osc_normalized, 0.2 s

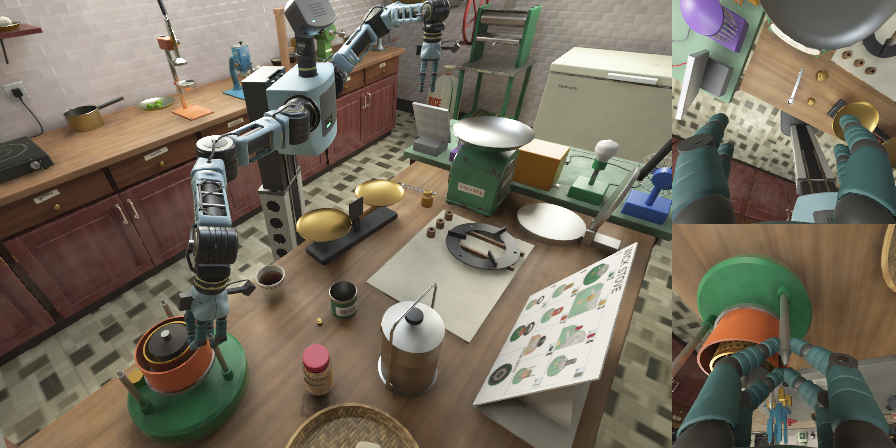R 58 -829 208, -24 -29 -93, 74 -67 2, 6, tips 19 -10 131, 19 12 131, -19 5 130, -19 -5 130. L 435 183 418, 0 0 -100, 0 -100 0, 112, tips 19 66 131, 19 -66 131, -19 -66 131, -19 66 131. Base. Camera 449 -1170 815, -22 76 -61, 97 24 -5

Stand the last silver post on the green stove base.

[-0.001, 0.003, -0.029, 0.000, 0.000, 0.000, 1.00, 0.000, 0.000, 0.000, 0.000, 0.000, 0.000, 0.000, 0.000, 0.000, 0.000, 0.000, 0.000, 0.000, 0.000, 0.000, 0.000, 0.000, 0.000, -1.00, 0.000, 0.000, 0.000, 0.000, 0.000, 0.000, 0.000, 0.000, 0.000, 0.000, 0.000, 0.000, 0.000, 0.000, 0.000]
